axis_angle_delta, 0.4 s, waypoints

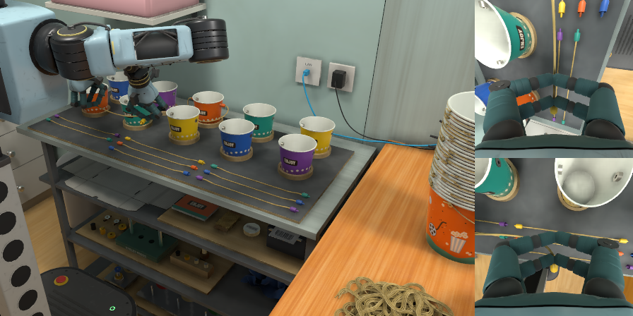R 389 -132 118, 29 9 -95, 14 -99 -5, 0, tips 19 -4 111, 19 7 111, -19 7 110, -19 -7 110. L 373 86 113, 29 -3 -96, -96 -3 -29, 0, tips 19 4 110, 19 -7 111, -19 -7 110, -19 7 110. Base. Camera -575 -1010 707, 75 44 -50, 51 -86 1

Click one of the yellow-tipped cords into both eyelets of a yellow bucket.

right position: 2.5 -10.1 0.0; rotation: 0.29 -0.07 -0.95 46.3; thumb: 0.0 0.4 -0.3; index: 0.0 -0.8 -0.6; middle: 0.0 -0.6 -0.4; ring: 0.0 0.6 -0.4
left position: 3.4 -9.6 0.0; rotation: 0.09 -0.97 0.22 6.4; thumb: 0.0 -0.4 -0.4; index: 0.0 0.6 -0.4; middle: 0.0 0.4 -0.3; ring: 0.0 -0.5 -0.3
base: 0.0 -0.1 0.0
